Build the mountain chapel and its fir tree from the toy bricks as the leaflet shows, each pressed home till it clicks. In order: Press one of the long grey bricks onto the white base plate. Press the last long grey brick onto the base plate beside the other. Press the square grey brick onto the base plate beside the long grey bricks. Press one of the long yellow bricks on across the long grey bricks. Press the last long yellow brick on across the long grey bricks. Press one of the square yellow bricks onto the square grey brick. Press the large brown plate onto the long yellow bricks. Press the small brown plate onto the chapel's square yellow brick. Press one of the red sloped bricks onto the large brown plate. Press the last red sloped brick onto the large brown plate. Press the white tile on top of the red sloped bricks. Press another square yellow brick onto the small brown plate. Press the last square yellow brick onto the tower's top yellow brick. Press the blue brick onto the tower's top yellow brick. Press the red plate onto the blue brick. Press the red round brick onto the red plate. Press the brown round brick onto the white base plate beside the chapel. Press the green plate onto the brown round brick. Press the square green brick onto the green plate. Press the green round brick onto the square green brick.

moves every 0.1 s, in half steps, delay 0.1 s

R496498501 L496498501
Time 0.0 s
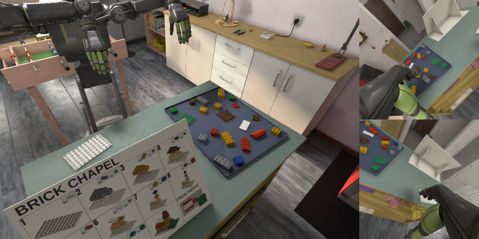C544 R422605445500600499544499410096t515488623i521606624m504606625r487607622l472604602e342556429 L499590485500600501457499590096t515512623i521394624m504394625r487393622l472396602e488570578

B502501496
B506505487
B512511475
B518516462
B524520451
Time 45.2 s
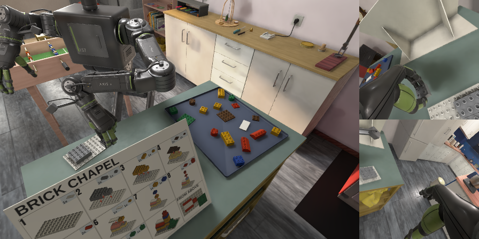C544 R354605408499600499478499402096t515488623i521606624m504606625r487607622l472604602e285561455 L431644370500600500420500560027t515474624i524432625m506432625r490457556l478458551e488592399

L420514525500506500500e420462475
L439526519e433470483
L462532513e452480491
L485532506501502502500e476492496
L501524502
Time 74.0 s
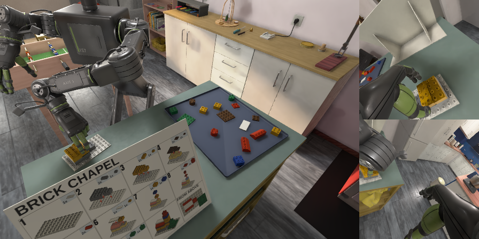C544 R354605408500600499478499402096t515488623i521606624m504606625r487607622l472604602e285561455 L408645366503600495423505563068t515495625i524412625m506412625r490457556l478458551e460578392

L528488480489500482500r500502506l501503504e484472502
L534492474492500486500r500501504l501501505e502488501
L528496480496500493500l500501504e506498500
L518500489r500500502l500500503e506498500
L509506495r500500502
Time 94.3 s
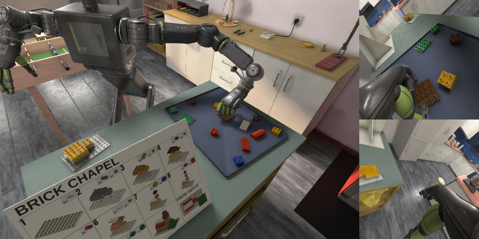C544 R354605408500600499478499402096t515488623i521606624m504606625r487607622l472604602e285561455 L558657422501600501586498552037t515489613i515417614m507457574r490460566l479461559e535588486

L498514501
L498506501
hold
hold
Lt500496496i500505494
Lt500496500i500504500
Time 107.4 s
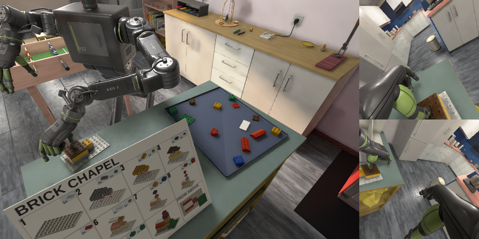C544 R354605408500600499478499402096t515488623i521606624m504606625r487607622l472604602e285561455 L397643355489598487563517576048t513496624i515409625m507457574r490460566l479461560e491590400

L506496500
L502486499
L501484502t501502500
Lt499500500
L499496504
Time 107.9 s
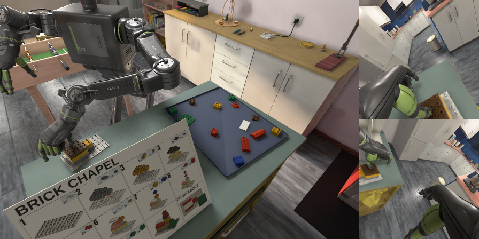C544 R354605407500600500478500402096t515488623i521606624m504606625r487607622l472604602e285561455 L397642355489598486562518576049t516497625i515409625m507457574r490460566l479461560e492590401

L499504502
L499510502
L501518502
L501522502
L502530501t500499500
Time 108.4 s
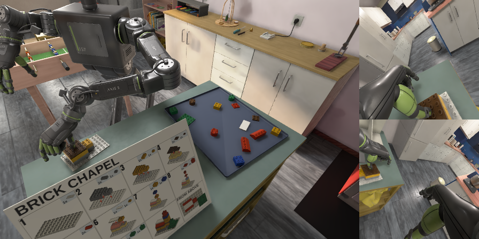C544 R354605408500600499478499402096t515488623i521606624m504606625r487607622l472604602e285561455 L397643355488598485562519576050t515498625i515409625m507457574r490460566l479461560e492591401

L502536501
L504538501
hold
Lt502499500
hold
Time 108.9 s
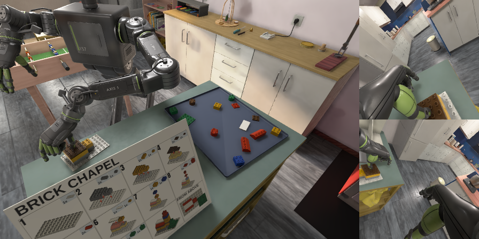C544 R354605408500600499478499402096t515488623i521606624m504606625r487607622l472604602e285561455 L397643355489598487563518576049t514497624i515409625m507457574r490460566l479461560e491591400

L504532501
L504514501t502499501
L504494501
L502486499t502500501
L501484502e507492502
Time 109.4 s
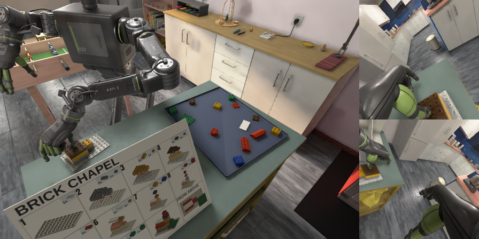C544 R354605407500600500478500402096t515488623i521606624m504606625r487607622l472604602e285561455 L397643355489599487563517576048t516496624i515409625m507457574r490460566l479461560e492590400

Lt499500500
L501496504t499501500
L501504502
L501510502
L499518502
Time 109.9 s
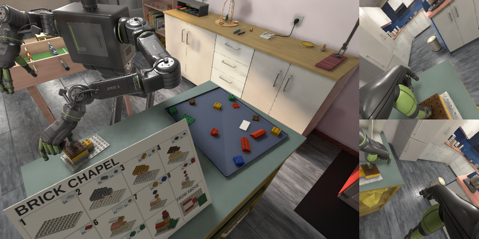C544 R354605408500600499478499402096t515488623i521606624m504606625r487607622l472604602e285561455 L397643355488598485562519576049t515497625i515409625m507457574r490460566l479461560e492590401

L501522502
L502530501
L502536501t501499500
L502538501
Lt502498500
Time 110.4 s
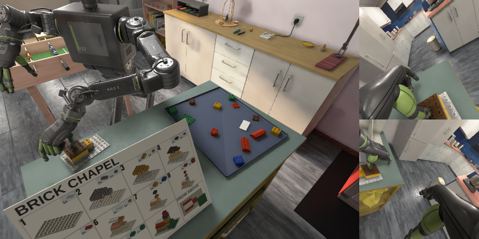C544 R354605408500600499478499402096t515488623i521606624m504606625r487607622l472604602e285561455 L397643355488598486563518576049t513498624i515409625m507457574r490460566l479461560e491591400

hold
Lt503498501
L504532501
L504514501t504499501
L504496499t504499501
L499486496t504500501
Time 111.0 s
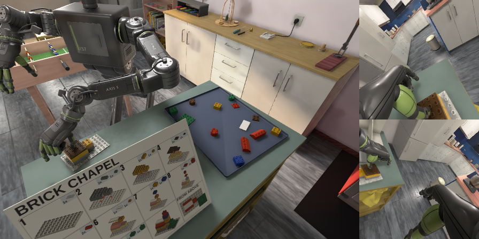C544 R354605408500600499478499402096t515488623i521606624m504606625r487607622l472604602e285561455 L397644356490599487563516576047t514496624i515409625m507457574r490460566l479461560e491590400

L494484493
L492488492t499501500
L489496489
L490504493
L497512497t498500500
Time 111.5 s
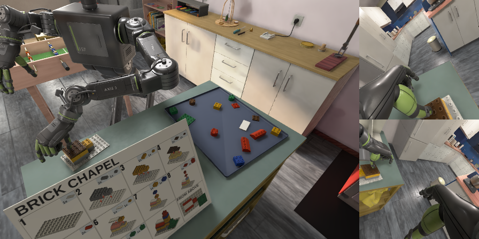C544 R354605408500600499478499402096t515488623i521606624m504606625r487607622l472604602e285561455 L395642353488598486562519576048t517496625i515409625m507457574r490460566l479461560e490590400

L500518500
L501522502e498510501
L503532503e498512501
L504540501t500499500e499518502
L504542501e501520504
